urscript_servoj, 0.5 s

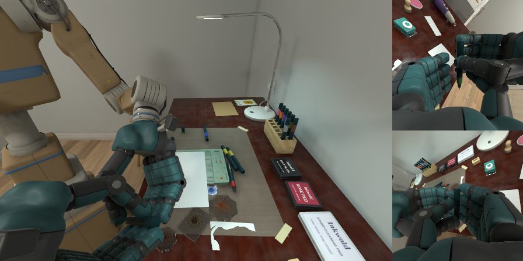R joints 59 -3 41 55 -67 68, 715 144 205, 20 80 -56, 60 -56 -57, 10, tips 0 -21 179, 43 16 184, 14 16 184, -14 16 184, -43 16 184. L joints 24 19 92 50 -67 101, 678 163 185, 60 -55 -58, -18 -80 58, 39, tips 0 35 180, 43 -30 183, 14 -30 183, -14 -30 183, -43 -30 183. Torso joints 545. Camera 909 108 485, -63 58 -52, 69 73 -2
servoj([1.0246, -0.0488, 0.7188, 0.9645, -1.1770, 1.1795]) # right
rq_move(238) # right
set_thumb([0.000, -0.021, 0.179]) # right
set_index([0.043, 0.016, 0.184]) # right
set_middle([0.014, 0.016, 0.184]) # right
set_ring([-0.014, 0.016, 0.184]) # right
set_little([-0.043, 0.016, 0.184]) # right
servoj([0.4254, 0.3242, 1.6052, 0.8728, -1.1776, 1.7617]) # left
rq_move(191) # left
set_thumb([0.000, 0.035, 0.180]) # left
set_index([0.043, -0.030, 0.183]) # left
set_middle([0.014, -0.030, 0.183]) # left
set_ring([-0.014, -0.030, 0.183]) # left
set_little([-0.043, -0.030, 0.183]) # left
set_torso([0.545])

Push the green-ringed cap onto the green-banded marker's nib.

servoj([1.0241, -0.0490, 0.7204, 0.9635, -1.1774, 1.1805]) # right
rq_move(255) # right
set_thumb([0.000, 0.000, 0.170]) # right
set_index([0.043, 0.006, 0.180]) # right
set_middle([0.014, 0.006, 0.180]) # right
set_ring([-0.014, 0.006, 0.180]) # right
set_little([-0.043, 0.006, 0.180]) # right
servoj([0.3665, 0.4034, 1.7190, 0.9259, -1.2046, 1.8132]) # left
rq_move(194) # left
set_thumb([0.000, 0.034, 0.180]) # left
